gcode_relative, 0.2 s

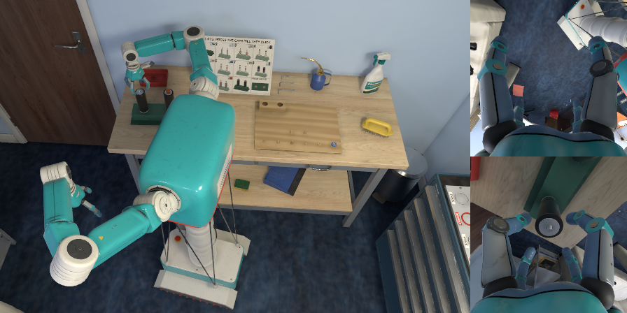R 425 -427 211, 0 1 -100, -1 100 1, 68, tips 0 -40 123, 41 0 123, 0 41 123, -40 0 123. L 291 308 392, 0 1 -100, 1 -100 -1, 126, tips 0 73 123, 73 0 123, 0 -73 123, -73 0 123. Base. Camera -327 734 1552, 12 -55 -83, -97 -26 3

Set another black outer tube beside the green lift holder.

T1 G91 G1 X-0.2 Y-0.4 Z0.0 A0.0 B0.1 C-0.1 S67.8
